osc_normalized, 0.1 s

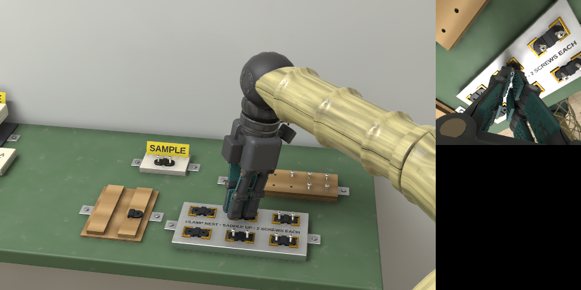R 822 -33 845, -13 12 -98, -70 -72 1, 7. Camera -6 -358 1533, 77 34 -54, 41 -91 0

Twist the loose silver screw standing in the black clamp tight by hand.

[0.001, 0.002, -0.002, -0.001, 0.000, -0.021, 1.00]
